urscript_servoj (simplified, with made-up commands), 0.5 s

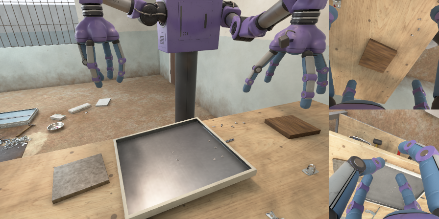R joints -5 111 105 -100 94 100, 475 -536 215, 1 1 -100, 40 92 1, 42, tips 0 -11 179, 50 0 188, 0 50 188, -50 0 188. L joints 71 -22 39 51 -144 143, 736 -16 181, -1 -2 -100, -40 -92 2, 195, tips 0 110 179, 110 0 179, 0 -110 179, -110 0 179. Camera 1119 -535 374, -85 28 -44, 33 94 -3
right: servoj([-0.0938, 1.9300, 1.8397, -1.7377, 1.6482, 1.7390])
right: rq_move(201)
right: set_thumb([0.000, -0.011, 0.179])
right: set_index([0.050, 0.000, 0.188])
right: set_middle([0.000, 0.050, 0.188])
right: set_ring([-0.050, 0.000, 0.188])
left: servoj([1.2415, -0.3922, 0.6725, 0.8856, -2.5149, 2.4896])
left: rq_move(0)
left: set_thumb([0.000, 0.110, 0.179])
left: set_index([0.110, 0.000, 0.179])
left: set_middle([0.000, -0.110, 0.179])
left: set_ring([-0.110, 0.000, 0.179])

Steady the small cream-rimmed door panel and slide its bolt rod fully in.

right: servoj([-0.2247, 2.0274, 1.8194, -1.4955, 1.3155, 1.7772])
right: rq_move(234)
right: set_thumb([0.000, -0.007, 0.176])
right: set_index([0.028, 0.000, 0.185])
right: set_middle([0.000, 0.028, 0.185])
right: set_ring([-0.028, 0.000, 0.185])
left: servoj([1.1646, -0.3575, 0.6981, 1.0626, -2.3718, 2.4222])
